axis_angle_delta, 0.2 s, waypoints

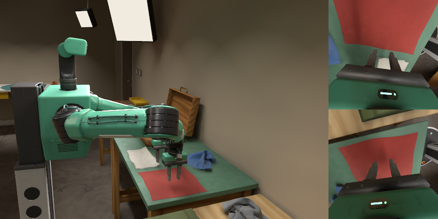R 515 -227 67, 0 0 -100, -100 -4 0, 36. L 513 -29 66, -1 0 -100, -100 -5 1, 36. Base. Camera 150 -1209 648, 29 93 -24, 96 -29 3

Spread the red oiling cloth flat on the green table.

right position: 1.0 -2.4 -1.7; rotation: -0.63 -0.52 -0.58 0.7
left position: 0.8 -1.9 -1.7; rotation: -0.04 -0.66 -0.75 0.5
base: 0.0 0.0 0.0
